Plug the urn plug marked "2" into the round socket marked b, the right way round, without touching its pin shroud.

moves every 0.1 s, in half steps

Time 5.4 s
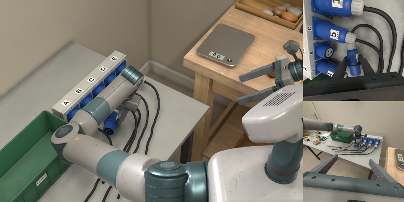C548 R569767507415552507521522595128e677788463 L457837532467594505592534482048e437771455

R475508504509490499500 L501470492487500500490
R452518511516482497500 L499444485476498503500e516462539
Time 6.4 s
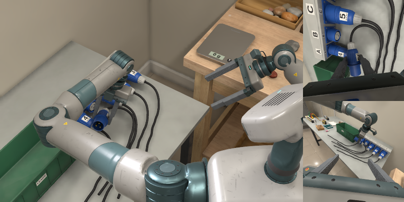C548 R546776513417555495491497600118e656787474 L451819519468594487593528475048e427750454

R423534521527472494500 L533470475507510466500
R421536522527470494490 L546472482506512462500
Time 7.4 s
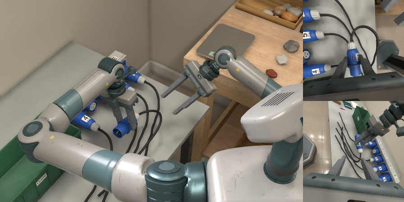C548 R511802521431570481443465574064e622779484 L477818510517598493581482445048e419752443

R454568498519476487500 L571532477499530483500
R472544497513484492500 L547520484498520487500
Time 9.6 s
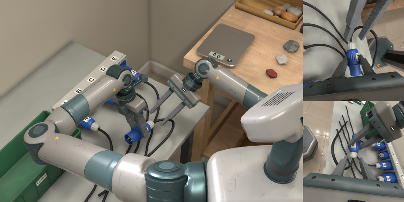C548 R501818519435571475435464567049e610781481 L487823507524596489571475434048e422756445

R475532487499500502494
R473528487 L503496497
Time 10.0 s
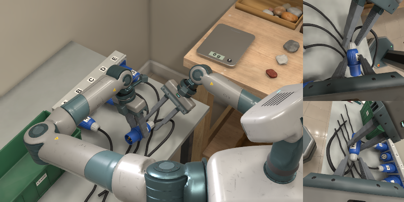C548 R496824517434571475435464567043e605783479 L487823507524596489571475434048e422756445

hold
hold
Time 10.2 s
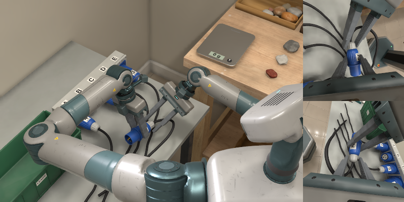C548 R495825517434571475435464567043e605783479 L487823507524596489571475434048e422757445

R503498499
hold
R503498499500502500460
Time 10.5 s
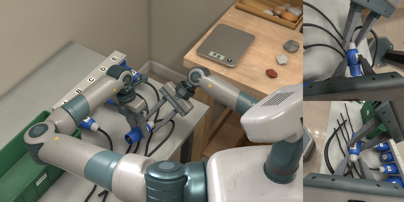C548 R495825517434571475435464567043e605783479 L487823507524596489571475434048e422757445

R503498499500500500460
R503496499500500500462
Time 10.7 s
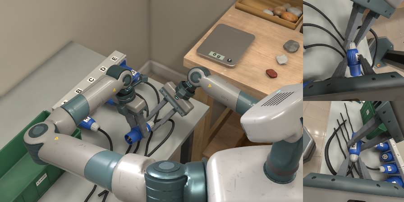C548 R495825517434571475436464568031e605783479 L487823507524596489571475434048e422756445

R501496498
hold
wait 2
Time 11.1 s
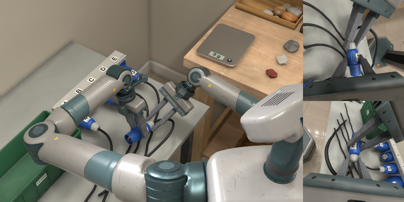C548 R495825517434571475436464567031e605783479 L487823507524596490571475434048e422756444

L503498499500500500512
hold
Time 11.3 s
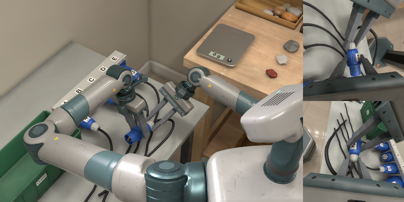C548 R495825517434571475436464567031e605783479 L487823507524596490571475434056e422756444

hold
hold
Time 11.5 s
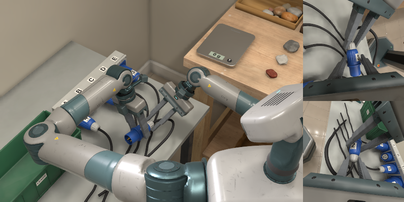C548 R495825517434571475436464567031e604783479 L487823507524596489571475434060e422757445

L501492498500500500506
L494470500
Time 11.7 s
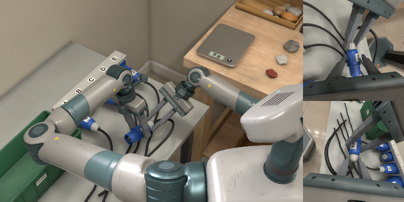C548 R495825517434571475436464567031e604783479 L487823507524596489571475434066e422756445

R503496499500504500500 L488444504500498500504
R502494501498508499500 L484432510501492496500
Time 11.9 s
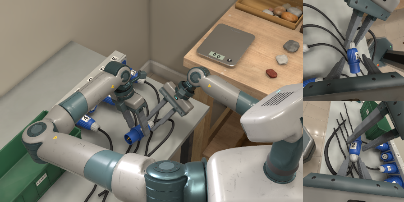C548 R495825517434571475436464568031e605783479 L486819507524596489571475434070e421755444

R501494503496514499500 L483436513501486492500
R500492506492522497500 L482450515500478487500
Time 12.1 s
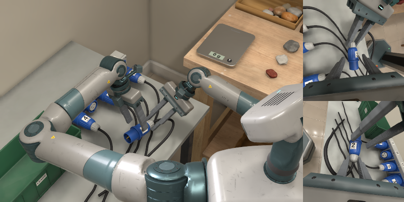C548 R495825517434571477438465570031e605783479 L485813509527596491573474437070e420752444

R499490510491530497500 L484464518501470484500
R499488515491536497500 L485472520500466481500
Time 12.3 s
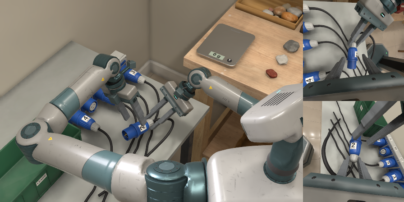C548 R494824519433572482446468578031e607784478 L483810511533594494578469445070e418751442

R501488515491538497500 L484478522501462479500
R501488515491538497500e505516491 L484480522501460479500
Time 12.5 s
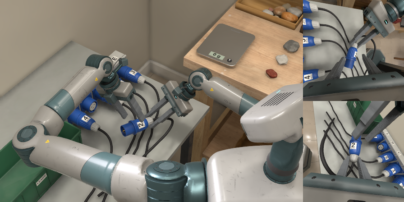C548 R494823520432572487453470583031e608785478 L482808512538592497580465452070e417751439

R499488515489538496500 L484480524501460479500
R499486515489540496500 L484480522501460479500
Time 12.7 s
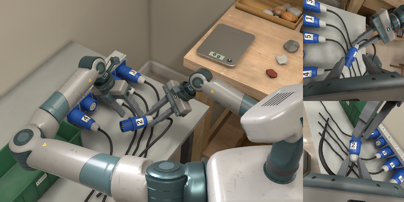C548 R494823522432573494465475590031e609787477 L480806515545589503584459464070e415751436

R499486515489540494500 L482480523501460479500
R501488515489540494500 L484478524501460479500
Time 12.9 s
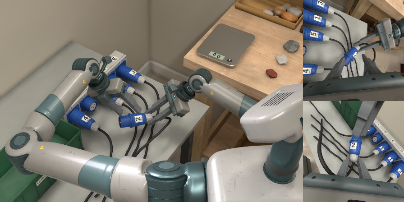C548 R494822523433574500476478595031e609788477 L478805517550586509585453475070e413750432

R499488515489540496500 L484480524501460479500
R497488514490540499500 L487482525502458482500
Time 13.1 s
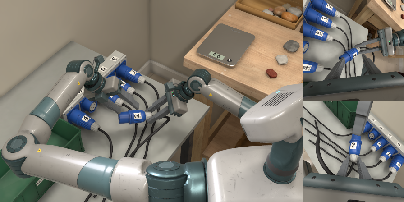C548 R494821524434575504485481597031e609788476 L477803519553584514584449482070e412750429

R496488513489540501500 L489486526501458485503
R491488514491540503500 L494488525499456491500
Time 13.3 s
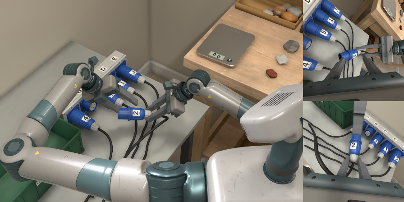C548 R493820526435576511500485599031e608789476 L475802522555580523583444496073e410750427

R489488515489542507500 L496492526497456495500
R487488515489542509500 L500494525499456497500
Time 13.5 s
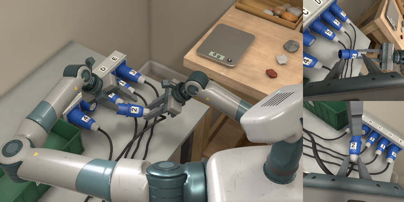C548 R492820527436575515509488599031e607790475 L475802524553580527582444505073e410749425

R487490515489542509500 L502496526499454497500
R487488515489542509500 L502496526498454499500
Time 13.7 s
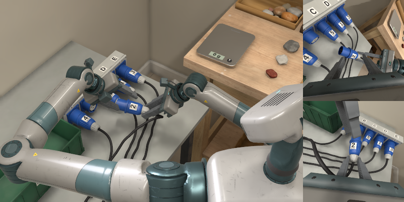C548 R491819529436574522525493597031e605791473 L475802527548580536580443520073e409749424

R485488514489542509500 L500496525498454499503e501494504
R487490515489542509500e478498495 L500496525498454499500
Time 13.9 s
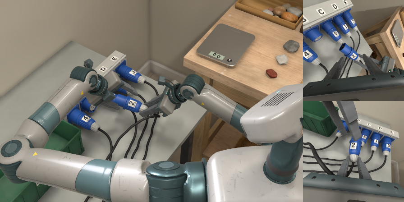C548 R489818530438573527538497593031e603792471 L475802529543580541576443531076e409748424

R487490515491542509500e484488505 L498496525498454499500
R487488515491542509500e486482510 L499498523496454499500
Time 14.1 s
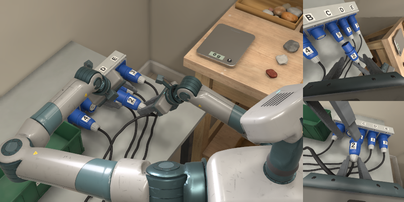C548 R488818532440573533549501587031e601792471 L474802531537580546571443542076e409748425

R487488513491540509500e482482509 L499498523496456499500
R491490509491530508500e484482510 L501496517498466499500
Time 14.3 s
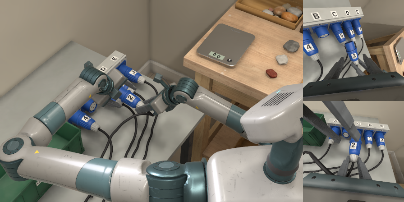C548 R486817533443573538559505580031e600790472 L474802534532581549564443551076e410748426

R496492507494520504500e491484509 L503496511500478500500
Re496490507
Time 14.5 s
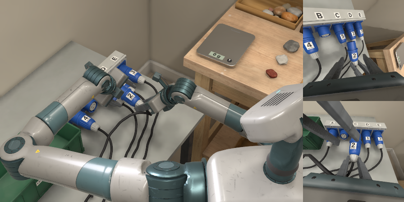C548 R486817534444573539563507577031e599789473 L474802535529581551561443555076e411749427

R501496498499504502500
hold
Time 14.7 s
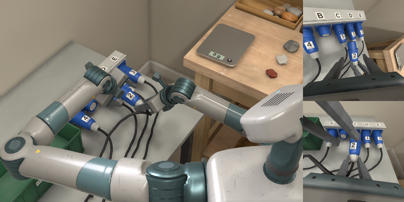C548 R486817534444573540564507577031e599788473 L474802535528581552561443556076e411749427

hold
hold
L506514508500500500495
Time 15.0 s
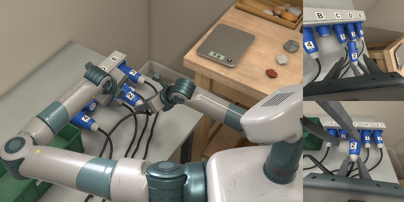C548 R486817534444573540564507576031e599788473 L474802535528581552561443556076e411749427

L511528516500500500489
L515540524
